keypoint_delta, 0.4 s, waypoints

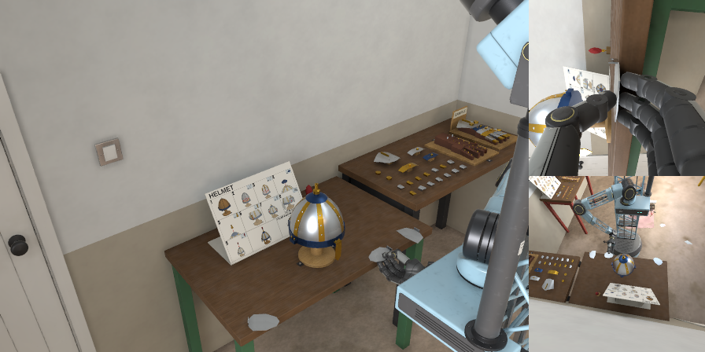R 413 1198 1425, -57 8 82, 5 100 -6, 0, tips 0 -12 176, 30 13 178, 0 11 178, -30 11 178. Base. Camera 1200, -3 49 87, 100 6 0

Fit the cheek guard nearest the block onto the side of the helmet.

R502483497500499500500499500t500502499i500499500m500497500r500497500
